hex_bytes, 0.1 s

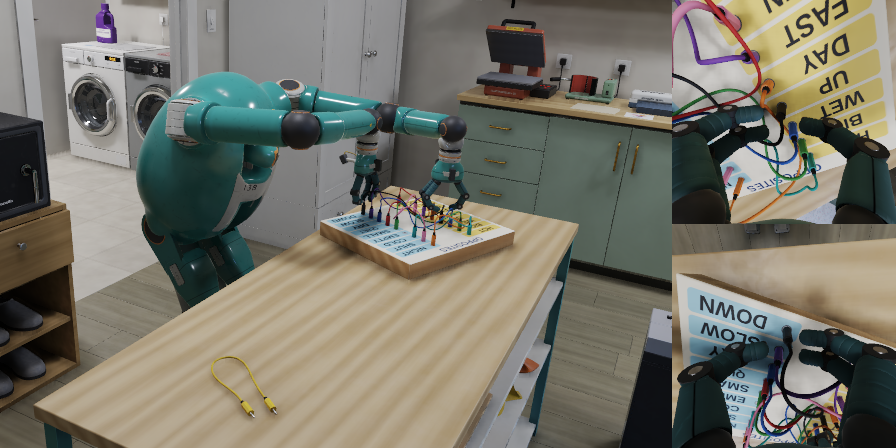R 112 624 1833, 0 100 0, 47 0 88, 29, tips 0 -24 129, 12 23 130, -12 23 131. L 336 623 1799, 0 100 1, 99 0 17, 32, tips 0 24 130, 12 -28 130, -12 -22 131. Base. Camera 705, 2 35 94, 100 -6 0

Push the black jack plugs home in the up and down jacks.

800800800800800800C3D800800800800800800800800800800800800800800800C32800800800800800800800800800800800800
